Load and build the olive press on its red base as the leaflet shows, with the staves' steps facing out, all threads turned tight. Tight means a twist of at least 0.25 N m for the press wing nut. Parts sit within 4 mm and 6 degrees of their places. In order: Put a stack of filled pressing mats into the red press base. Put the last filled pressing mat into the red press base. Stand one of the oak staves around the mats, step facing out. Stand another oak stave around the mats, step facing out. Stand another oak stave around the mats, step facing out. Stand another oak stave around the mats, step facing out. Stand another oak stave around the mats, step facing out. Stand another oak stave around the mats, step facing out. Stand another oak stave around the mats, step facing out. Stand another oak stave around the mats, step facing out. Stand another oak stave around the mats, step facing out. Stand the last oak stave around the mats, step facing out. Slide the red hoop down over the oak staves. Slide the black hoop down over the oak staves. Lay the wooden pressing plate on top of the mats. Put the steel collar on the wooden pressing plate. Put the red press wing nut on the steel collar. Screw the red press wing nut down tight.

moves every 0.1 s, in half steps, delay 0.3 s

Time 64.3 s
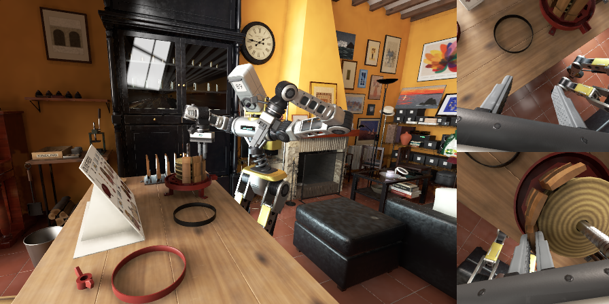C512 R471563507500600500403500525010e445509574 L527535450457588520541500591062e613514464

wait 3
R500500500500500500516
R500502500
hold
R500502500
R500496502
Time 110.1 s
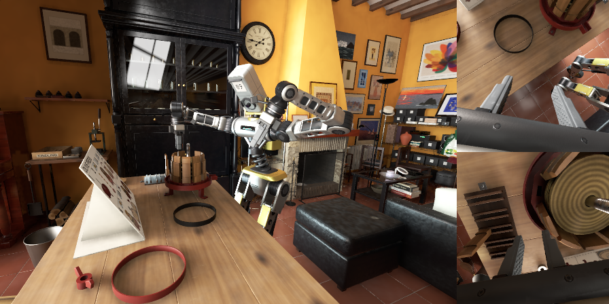C512 R434556534500600500534500406029e433514602 L527535450457588520541500591062e613514464

R442526579500598500500
R444532577500598500500
R446538572502596500500
R451536566502586500500
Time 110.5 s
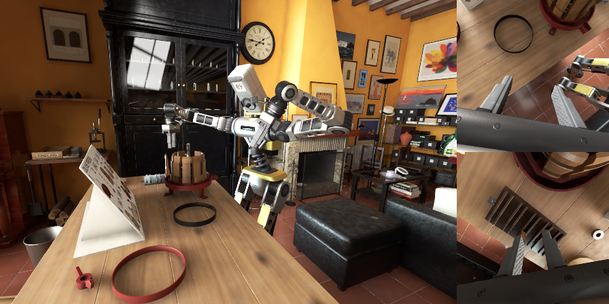C512 R421559551500600499462500408029e433515619 L527535450457588520541500591062e613514464

R465526548500564500500e508508533
R479516530500540502500e506500521
R489506513500518502500
hold
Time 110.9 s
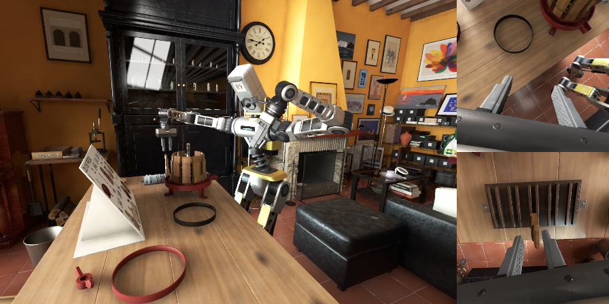C512 R410566566500600500412500452029e434520632 L527535450457588520541500591062e613514464

R500500498500500500500
hold
hold
hold
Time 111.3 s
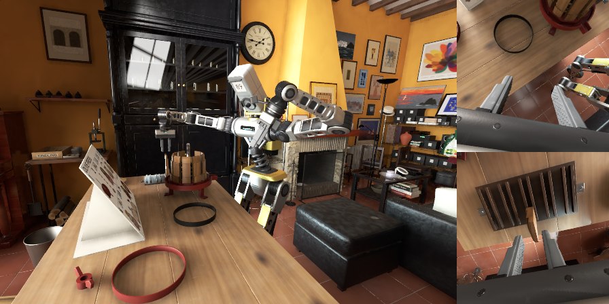C512 R408568568500600500407500463029e435520635 L527536450457588520541500591062e613514464

hold
hold
R500512500
R500524500
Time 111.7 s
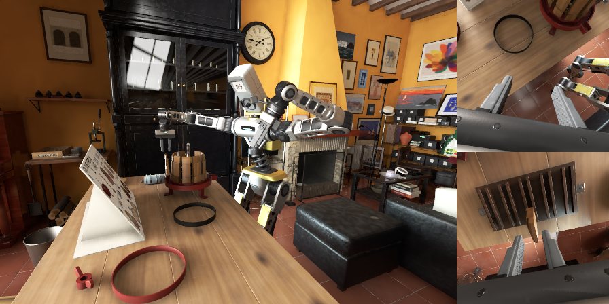C512 R408568568500600500407500463029e435520635 L527535450457588520541500591062e613514464

R500536500
R500542500
R500534500
R500518500500500500471
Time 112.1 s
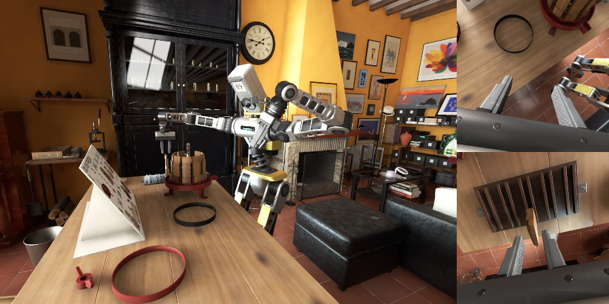C512 R408571568500600500407500463029e435521635 L527535450457588520541500591062e613514464

R500506500
hold
hold
R500498500
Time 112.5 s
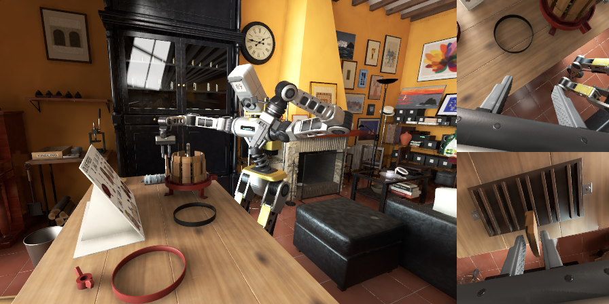C512 R408577568500600500407500463011e435523635 L527535450457588520541500591062e613514464

R500482500
R504460496500498500500
R520440482500482500500
R540430463500464500500
R564432443500446500500
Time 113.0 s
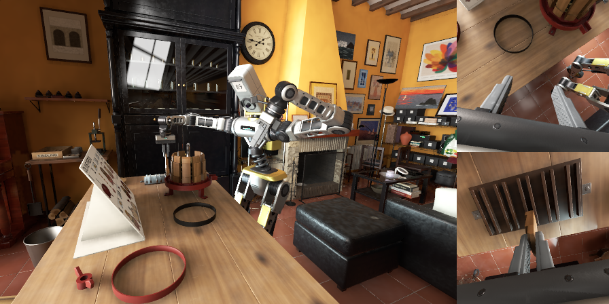C512 R408574568500600500407500463010e435523635 L527535450457588520541500591062e613514464

R580442427500430500500e492468443
R588454420500424500500e493470434
R591464417500424500500e496472426
R595478415500422500500e499476418
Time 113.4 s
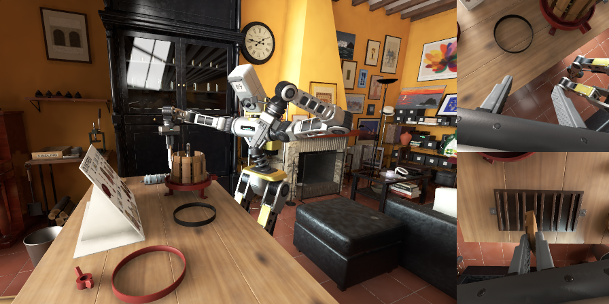C512 R418560559500600500423500436010e434518630 L527535450457588520541500591062e613514464

R593488415500424500500
R582498427500436498500
R566504442500448498500
R540514463500468498500
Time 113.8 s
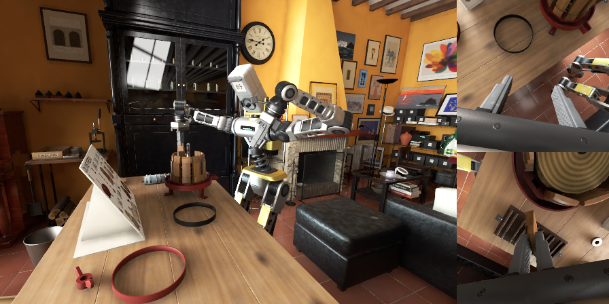C512 R436554543499600500465500406010e433512614 L527536450457588520541500591062e613514464

R518522482500486500500
R504518496498496500500
hold
R500500502500500500500
